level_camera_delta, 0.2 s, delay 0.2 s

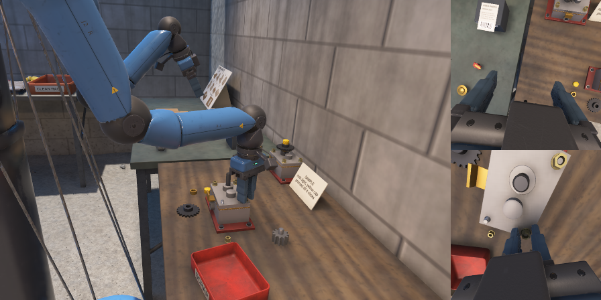R 76 429 764, 0 100 0, 71 0 70, 21. L -97 200 1137, 38 89 25, 25 16 -95, 94. Base. Camera 517, 2 36 93, 100 -4 0

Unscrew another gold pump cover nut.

R500500499500607500500 B500500500
